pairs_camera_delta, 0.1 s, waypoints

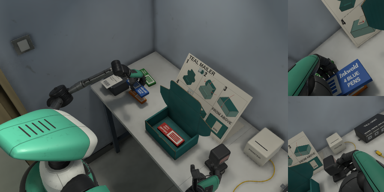R 225 274 989, -8 -30 95, 99 5 10, 60, tips 15 9 125, 21 84 126, 4 84 125, -12 85 122, -28 87 110. L -34 -54 1475, 5 66 75, -80 48 -37, 48, tips 14 -14 124, 21 -77 125, 4 -78 125, -12 -78 121, -28 -73 110. Base. Camera 2030, -5 -66 -75

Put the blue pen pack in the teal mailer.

R: position x=+14 y=-21 z=+21 rotation rx=-0.3 ry=+0.2 rz=-0.2 grip=+1 thumb thumb_x=+0 thumb_y=+0 thumb_z=+0 index index_x=+0 index_y=+0 index_z=+0 middle middle_x=+0 middle_y=-1 middle_z=+0 ring ring_x=+0 ring_y=+0 ring_z=+0 | L: position x=+12 y=+24 z=-30 grip=-14 thumb thumb_x=+3 thumb_y=-23 thumb_z=-4 index index_x=+0 index_y=+12 index_z=-2 middle middle_x=+0 middle_y=+8 middle_z=-1 ring ring_x=+0 ring_y=+2 ring_z=+0 little little_x=+0 little_y=+0 little_z=+0 | base forward=+0 left=+0 turn_left=+0.0
